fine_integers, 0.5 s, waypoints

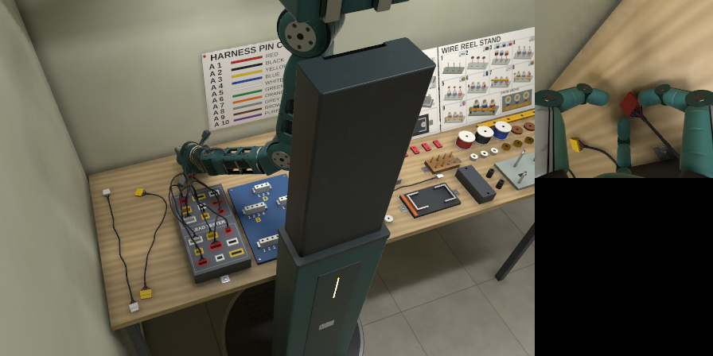R 412 221 796, 40 13 -91, -86 -30 -42, 43, tips 0 -30 137, 25 15 136, -25 15 136. Base. Camera -630 386 1924, 61 -26 -75, -38 -93 2
41196,22097,79564,-22532,16062,-3603,4258,0,-3002,13658,2540,1466,13627,-2547,1470,13623,0,0,0

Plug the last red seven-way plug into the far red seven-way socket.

41174,22055,78990,-22541,16090,-3519,4241,0,-2961,13687,2497,1500,13657,-2539,1508,13621,1,-2,0
